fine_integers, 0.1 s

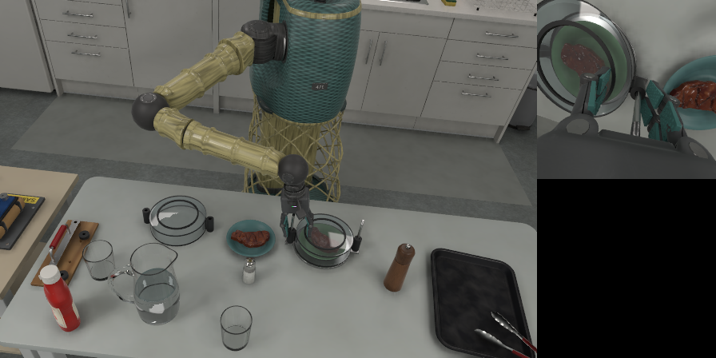R 713 -170 71, 5 16 -99, -26 -95 -17, 59. Base. Camera 1621 -478 1071, -74 16 -65, 16 99 7
71253,-17001,7070,-29481,3916,-376,5944,0,0,0

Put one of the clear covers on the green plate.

71310,-16954,7037,-29476,3915,-371,7160,-3,0,-3
